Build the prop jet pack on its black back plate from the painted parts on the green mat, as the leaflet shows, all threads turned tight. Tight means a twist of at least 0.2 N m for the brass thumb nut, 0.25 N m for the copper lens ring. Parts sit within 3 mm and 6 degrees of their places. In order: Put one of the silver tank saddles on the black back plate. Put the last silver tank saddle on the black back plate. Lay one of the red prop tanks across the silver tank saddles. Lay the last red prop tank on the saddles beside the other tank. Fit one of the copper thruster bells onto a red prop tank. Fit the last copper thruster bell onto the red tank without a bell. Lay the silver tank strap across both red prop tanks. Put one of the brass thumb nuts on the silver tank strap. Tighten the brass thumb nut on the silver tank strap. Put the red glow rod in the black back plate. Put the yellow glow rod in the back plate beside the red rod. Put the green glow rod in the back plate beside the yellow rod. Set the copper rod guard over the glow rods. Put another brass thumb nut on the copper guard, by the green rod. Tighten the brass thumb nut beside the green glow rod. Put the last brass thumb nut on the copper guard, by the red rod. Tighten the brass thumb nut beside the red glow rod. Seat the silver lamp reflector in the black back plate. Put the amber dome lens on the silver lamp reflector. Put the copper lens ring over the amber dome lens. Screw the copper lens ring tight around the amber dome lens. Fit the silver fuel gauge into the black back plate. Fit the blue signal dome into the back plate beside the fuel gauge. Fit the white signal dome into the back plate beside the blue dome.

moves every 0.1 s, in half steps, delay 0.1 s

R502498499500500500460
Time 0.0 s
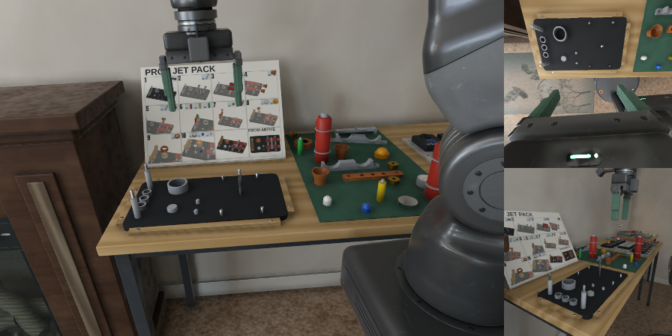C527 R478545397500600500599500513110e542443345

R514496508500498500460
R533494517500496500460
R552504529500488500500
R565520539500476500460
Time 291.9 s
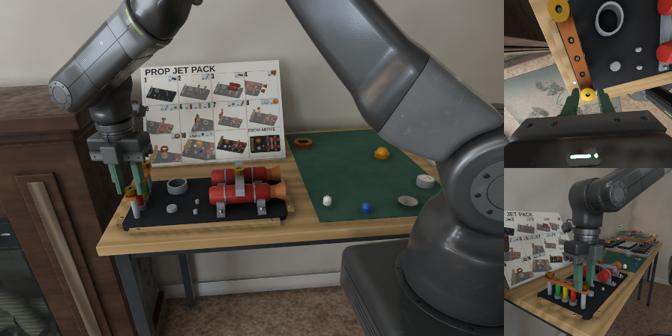C527 R433591399500600500599500486033e494474359

R502498499500396500500
R502498499500396500500
R502498499500396500500
R502498499500396500500
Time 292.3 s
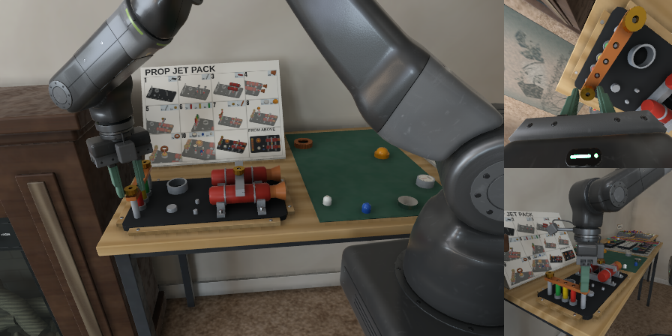C527 R433591399500600500573500568033e494474359

R502498499500396500500
R502500499500396500500
R502498499501398502500
R502498499501430502500
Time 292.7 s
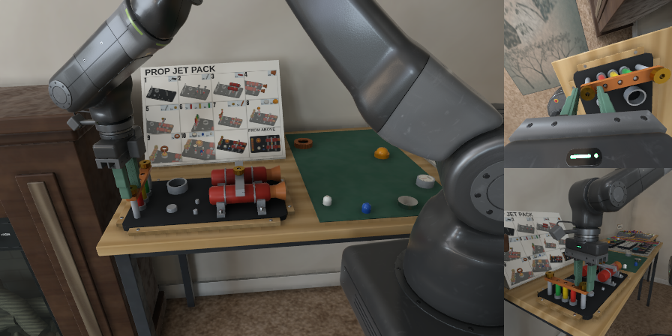C527 R433591399500600499513501599033e494474359

hold
R502498499502496499500
hold
R501498497500500500500
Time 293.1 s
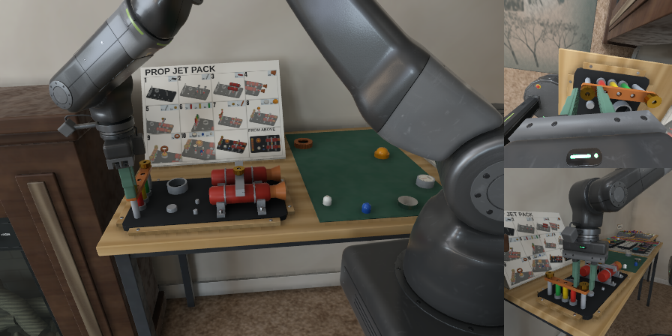C527 R433590399500600500472500596033e494474359

hold
R502500499500500500466
hold
hold
hold
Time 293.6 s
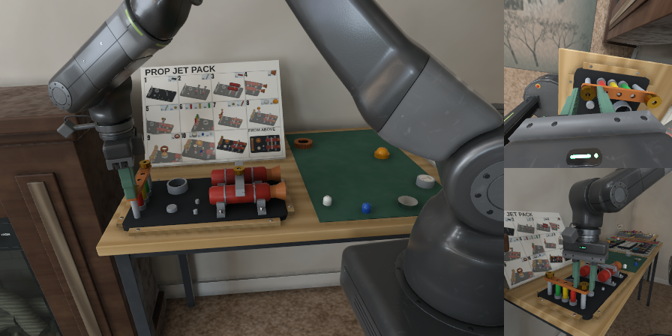C527 R433591399500600500472500596033e494474359

hold
hold
R502498499500504500500
R502498499500536500500
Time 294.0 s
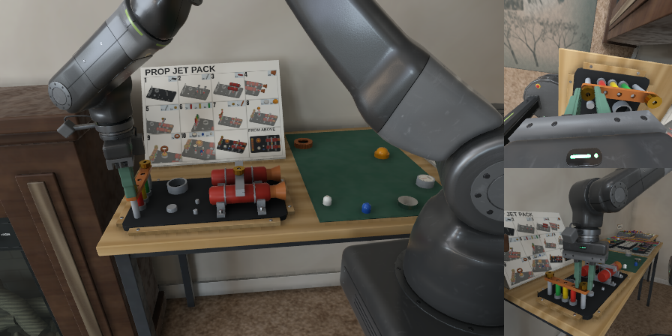C527 R433591399500600500472500596024e494474359

R502498499500578500500
R502498499500602500500
R502498499500606500500
R502498499500606500500
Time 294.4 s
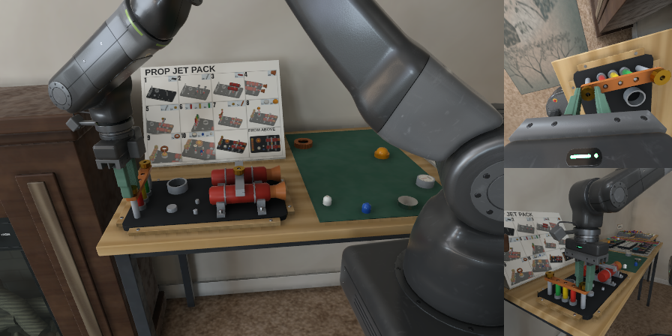C527 R433591399500600500511500599024e494474359

R502498499500604500500
R502498499500582500500
R502498499500554500500
R502498499500540500500
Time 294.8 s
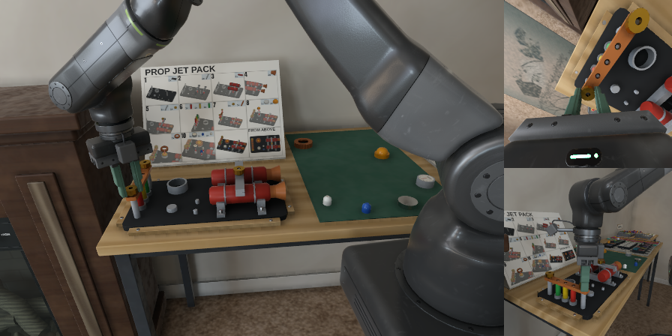C527 R433591399500600500581500559024e494474359

R502498499500536500500
R502498499500534500500
R502498499500536500500
R502498499500540500500
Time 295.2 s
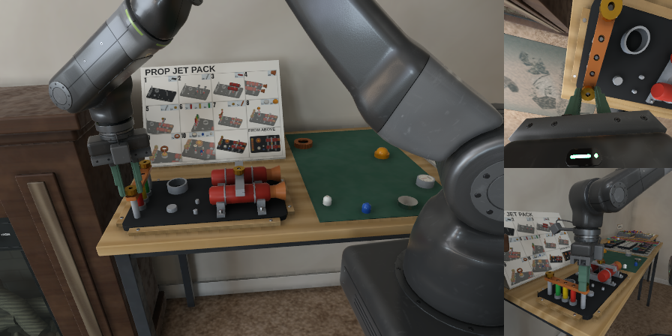C527 R433591399500600500594500533024e494474359

R502498499500542500500
R502498499500544500500
R502498499500544500500
R502498499500536500500
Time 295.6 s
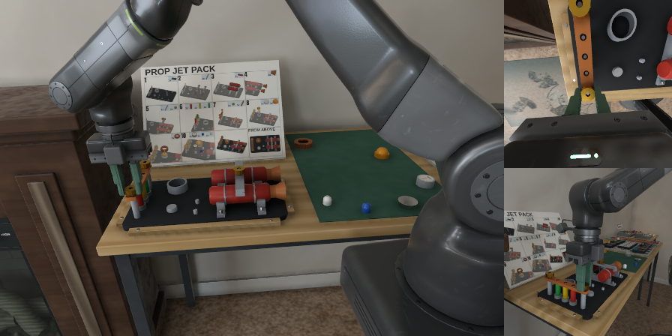C527 R433591399500600500600500502024e494474359

R502498499500524500500
R502498499500496500500
hold
hold
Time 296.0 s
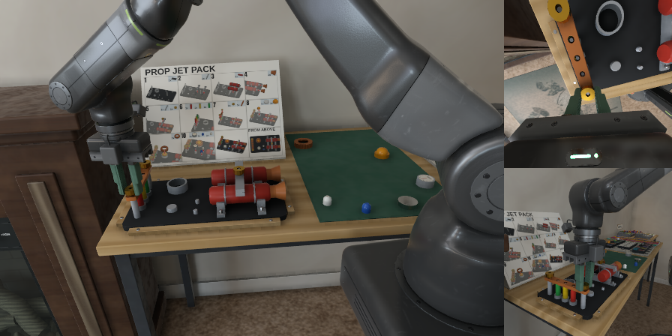C527 R433591399500600500599500486024e494474359

hold
hold
R502498499500512500500
R502498499500528500500
R502498499500536500500
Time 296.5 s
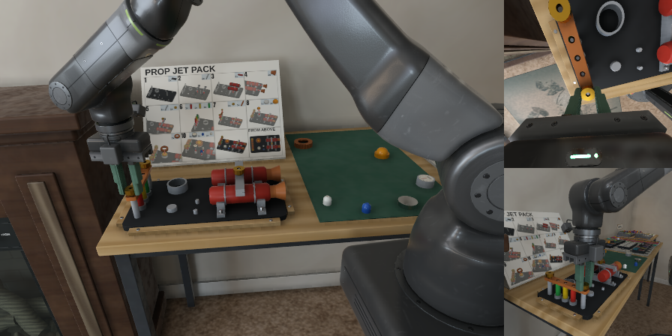C527 R433591399500600500599500484024e494474359

R502498499500536500500
R502498499500524500500
hold
hold
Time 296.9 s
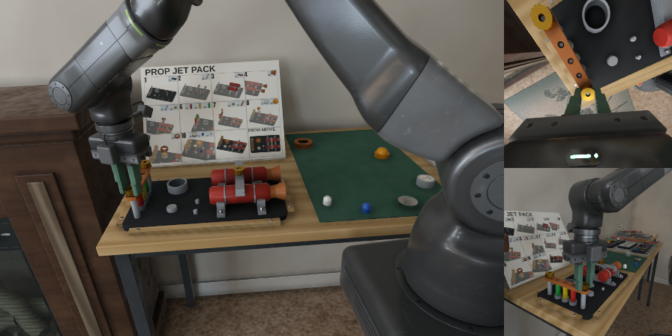C527 R433591399500600500594500467024e494474359

R502498499500506500530
hold
hold
hold
hold
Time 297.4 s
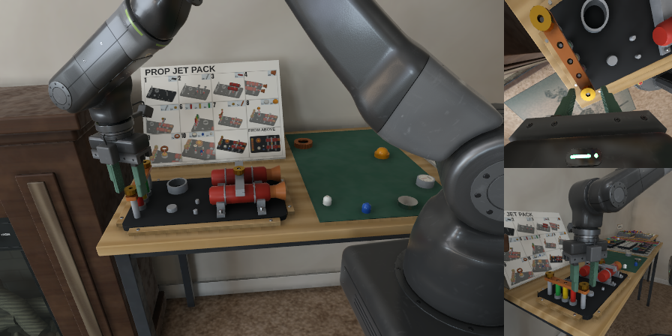C527 R433591399500600500594500465047e494474359

hold
R504496499
R508476499501496502500
R522458500500492500500
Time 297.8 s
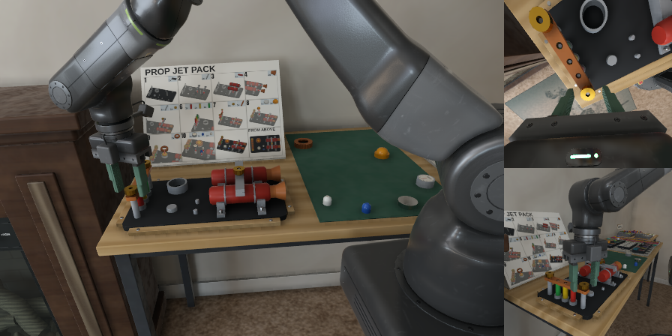C527 R433590399500600500594500465054e494474359

R554462500
R584478501
R602492503
R606500502500502500500
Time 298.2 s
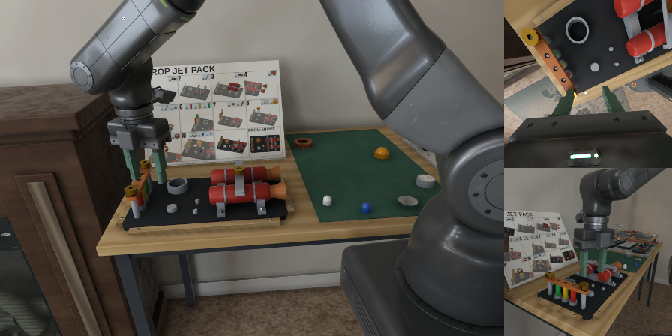C527 R446584400500600500595500467054e502466358

R606506502
R604508502
R605508504500502500500
R606508502
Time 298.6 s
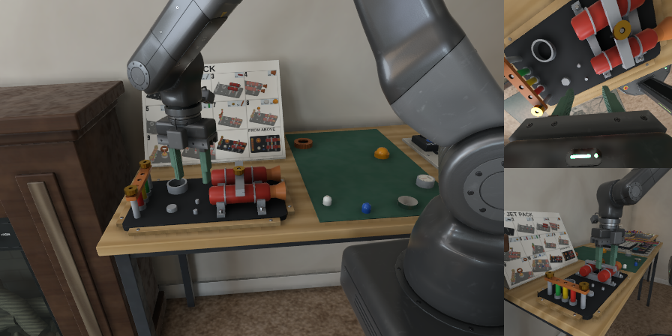C527 R469585400500600500594500467054e514458359

R606508502
R604508502
R604508502502502499500
R606508502
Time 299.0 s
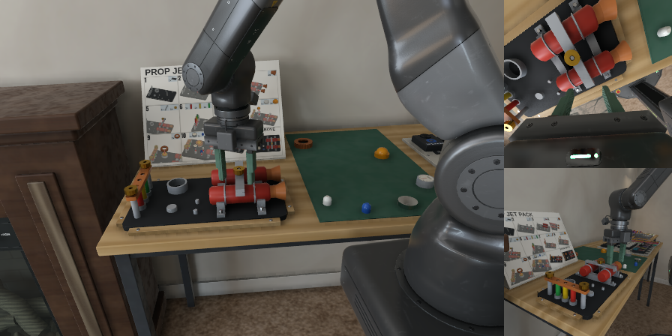C527 R489587401499600500594500466054e524453360

R607508503
R605508504499502498500
R604508502
R606510502500502500500
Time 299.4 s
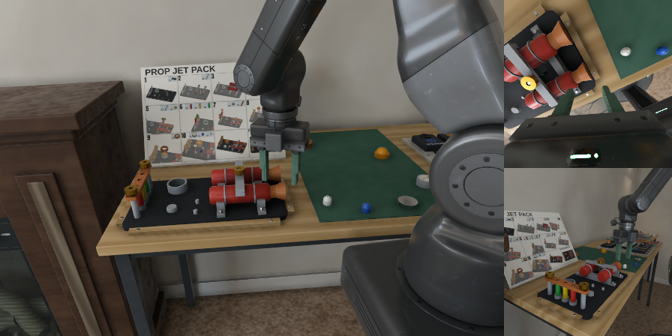C527 R513589402500600500594500465054e534449363

R606510502
R604508502
R604508502
R604508502501502497500
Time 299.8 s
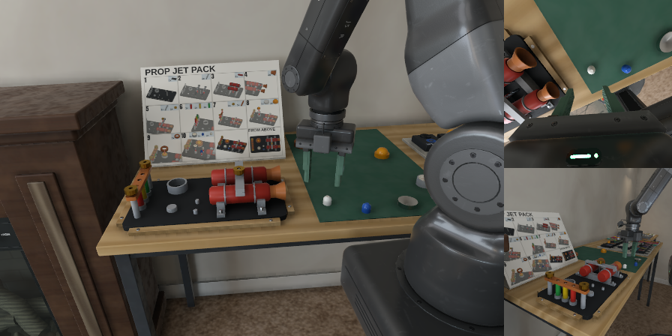C527 R538591403499600500593501464054e543448367

R604510502
R605510504
R605512504500502500500
R603514505
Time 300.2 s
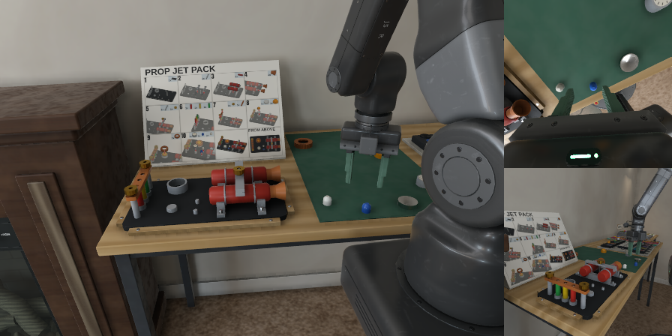C527 R561594404499600500593501463054e553448373

R598520503
R589526504
R563534503
R536534503
